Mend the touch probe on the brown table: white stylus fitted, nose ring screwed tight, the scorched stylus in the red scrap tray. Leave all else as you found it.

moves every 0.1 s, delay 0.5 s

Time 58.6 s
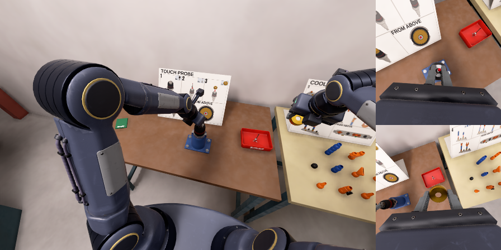C551 R596602336518588543590503456045e583537233 L517640366538584538571500430012e462540293 E510550

L501498499
L501499499
L500500499
L499501499
hold
L499500499
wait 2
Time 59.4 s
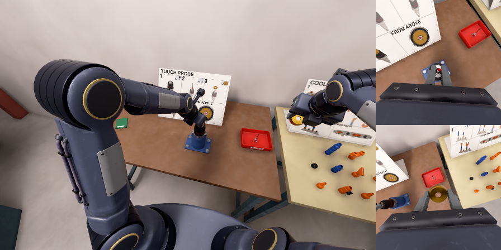C551 R596602336518588543590503456045e582537233 L517640366538584538571500430012e463540292 E510550

L500500499
L500500499500498500500
L499499499500497500500
L500499499500501500500
L500499499500505500500
hold
L499499499500499499500
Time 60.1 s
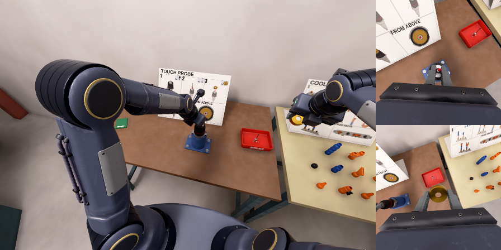C551 R596602336518588543590503456045e582537233 L517641366538584538571500430012e463540293 E510550

L499501499
L499502499
L500503499
L500502499
L500501499
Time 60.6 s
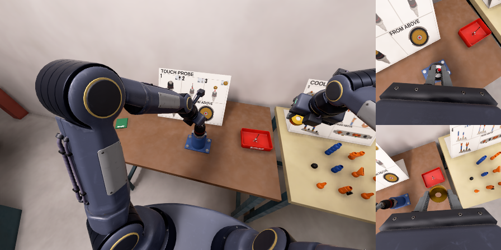C551 R596602336518588543590503456045e582537233 L517641366539584537570500428012e462541293 E510550

hold
hold
L499499499
hold
hold
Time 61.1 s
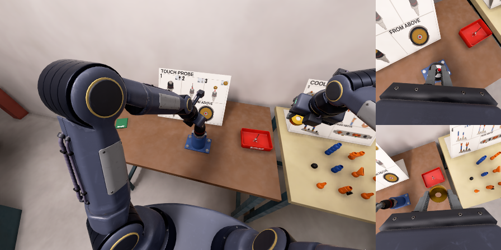C551 R596602336518588543590503456045e582537233 L517642366538584538571500429012e463541294 E510550

hold
L500499499500500500518
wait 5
R497499500500499500500 L498498498
R492500501499498500500 L495493496
R484502504497495500500 L492485492
R473504509496492499500 L487472487
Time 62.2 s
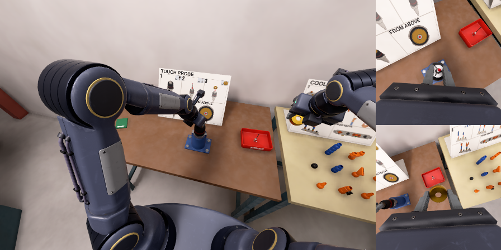C551 R596602336518588543590503456045e582537233 L517642366538584538571499429028e463541294 E510550

R464506513494489499500 L478465484500499500503
R457507514493486500500 L467466484
R453507516492484500500 L456473487499500501516
R453507516492484499500 L448485493
R454508516492485500500 L444495498499500502512
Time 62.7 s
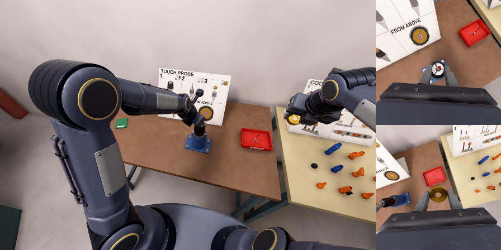C551 R593602337517589542591502459045e584537235 L516639364539584538571499429030e461539291 E510550

R454508516492484500500 L442499499499500502500
R454508516492484500500 L444499499499500502509
R455507515492484500500 L448499498499500502500
R455507515492484499500 L456499499499500501503
R456507515492485499500 L471499499499500501500
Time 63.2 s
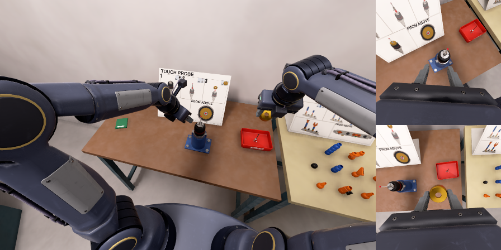C551 R571606345509594533599497483045e594542253 L497624357538585538571499430046e444536275 E510550

R455508515492485500500 L483499499
R455508515492485500500
R456508515493485500500 L498500499
R457510515493484500500
R464514512494485499500
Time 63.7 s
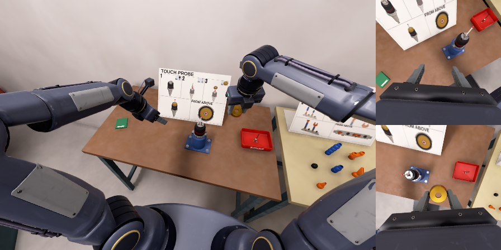C551 R547611354502598519599495514045e592551279 L469624357536586536571500430070e433537268 E510550

R479520507497488500500
R491523502499491500500e496515513
R499517499
R500510499 L502498499
R501503499
